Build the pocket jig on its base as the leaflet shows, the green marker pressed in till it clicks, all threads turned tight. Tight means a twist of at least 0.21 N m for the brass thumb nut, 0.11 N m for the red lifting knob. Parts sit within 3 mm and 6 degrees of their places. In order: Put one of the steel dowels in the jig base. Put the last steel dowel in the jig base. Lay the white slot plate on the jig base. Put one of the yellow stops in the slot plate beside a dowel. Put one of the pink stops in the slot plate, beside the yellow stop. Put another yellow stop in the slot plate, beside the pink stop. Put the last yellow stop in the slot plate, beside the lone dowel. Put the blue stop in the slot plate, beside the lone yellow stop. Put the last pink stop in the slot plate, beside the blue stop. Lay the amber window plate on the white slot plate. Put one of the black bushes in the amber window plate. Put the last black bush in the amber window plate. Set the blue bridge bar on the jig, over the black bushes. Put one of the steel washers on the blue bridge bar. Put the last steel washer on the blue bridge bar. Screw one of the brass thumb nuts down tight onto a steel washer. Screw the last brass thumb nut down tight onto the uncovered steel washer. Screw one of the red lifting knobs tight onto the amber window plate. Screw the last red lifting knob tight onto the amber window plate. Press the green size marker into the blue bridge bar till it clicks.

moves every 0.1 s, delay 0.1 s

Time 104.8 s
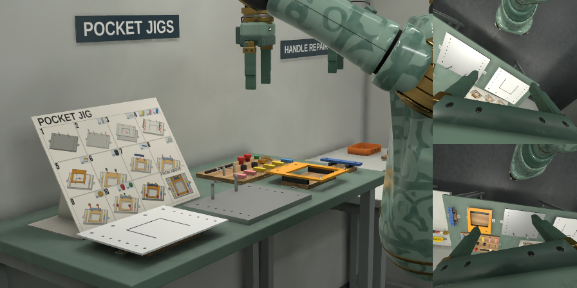C511 R573542661501600500468500405110e644474660 L520543593500600500468500405110e517493520

hold
B502497500
B505487500
R500500501 L500500501 B510475500
B516464500
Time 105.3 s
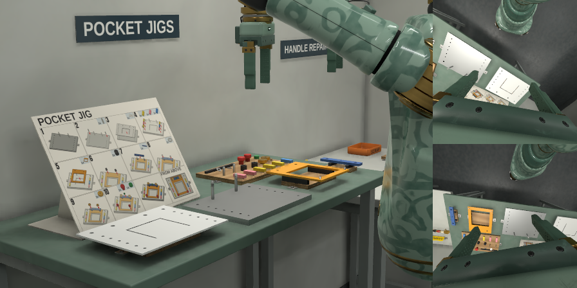C511 R573541664501600500468501405110e644474662 L520543596500600500468500405110e517493523

B520455500
B523448500
B524444500
B525443500
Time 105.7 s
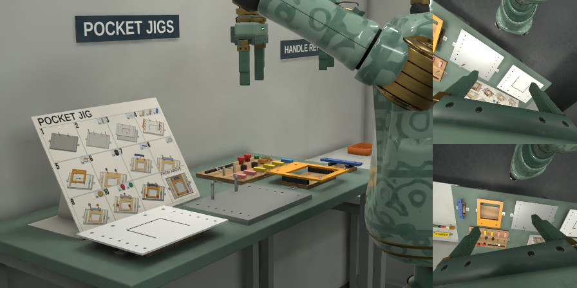C511 R571542687501600500468500405110e642474682 L518543619500600500468500405110e515493543

B524444500
B521450500
B518458500
B514468500
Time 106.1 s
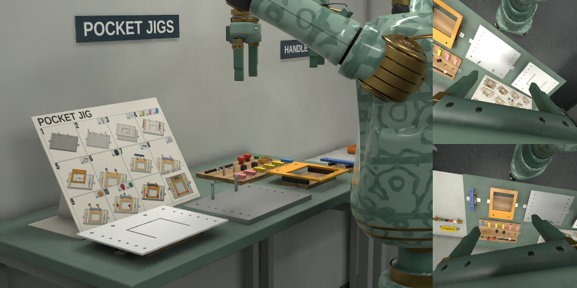C511 R569542713501600499468500405110e640474708 L516543645500600499468499405110e513493569

B509479500
hold
hold
hold
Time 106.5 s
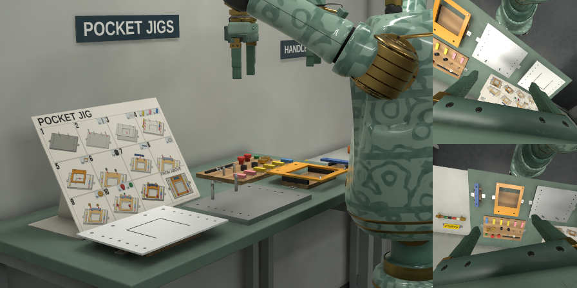C511 R568542721501600499468500405110e639474719 L515543653500600499468499405110e512493579

hold
hold
hold
hold
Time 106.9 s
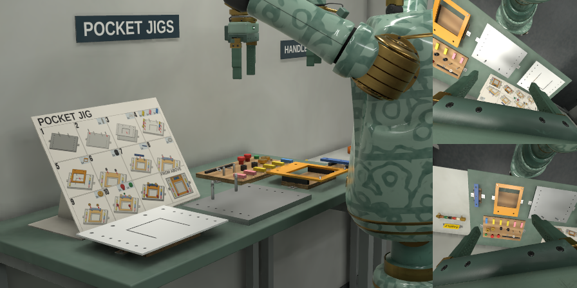C511 R568542720501600500468500405110e639474719 L515543652500600500468500405110e512493579

hold
hold
R500500504499501501500
R499501509498503503500
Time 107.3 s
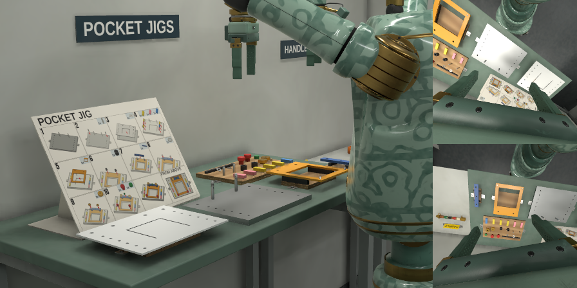C511 R568542720501600500468500405110e639474719 L515543652500600500468500405110e512493579

R499501515497504505500e509515512
R499503521496506506500e512522517
R498507526495508507500e513527520
R497512530494509508500e513533523
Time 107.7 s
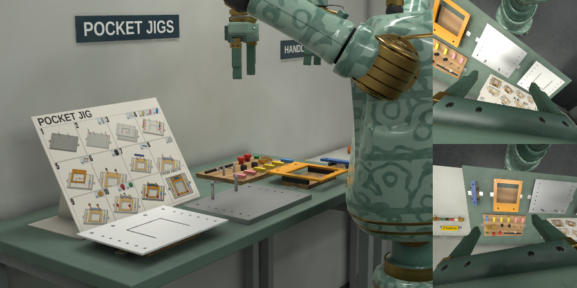C511 R567543728492600494461492408110e643480723 L515543652500600500468500405110e512493579

R496517532493509508500e511540525
R494525533492509508500e507547526
R490533532491509506500e501552527
R485542528490508505500e493556527
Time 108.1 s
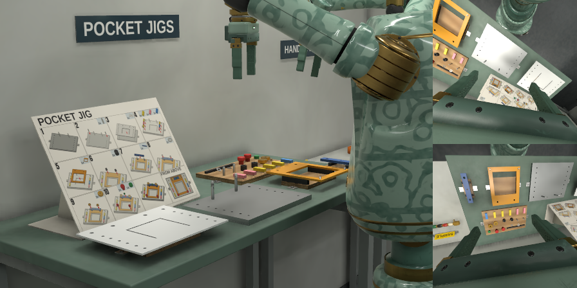C511 R565551742479596484451476416110e647497734 L515543652500600500468500405110e512493579

R480549521491507503500e485558525
R473554513492505500500e476557522
R466557504493502498500e465555520
R460558495494499497500e457552515
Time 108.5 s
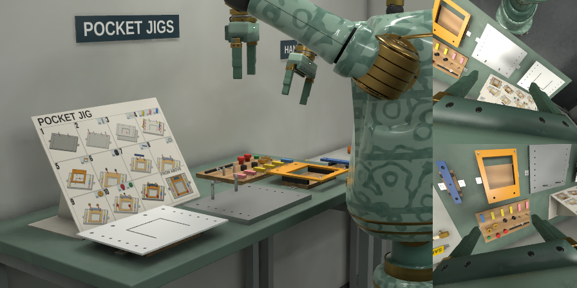C511 R555572750474593473445463425110e641521745 L515543652500600500468500405110e512493579

R456555486497496496500e451545509
R453549479500494494500e443536504
R452543475504492493500e439528499
R452536473507491494500e440519494
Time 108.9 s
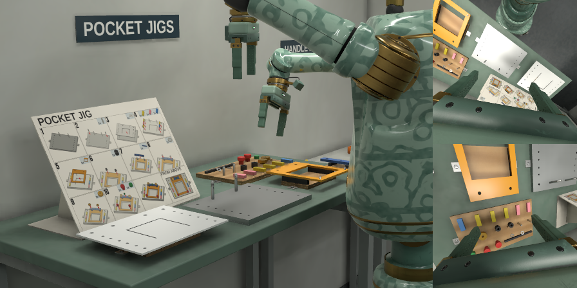C511 R536596744483593467447463423110e619541749 L515543652500600500468500405110e512493579

R454528473509490495500e442512490
R458520476511490495500e445505487
R462513480513491496500e450500485
R466507483513491498500e457496485
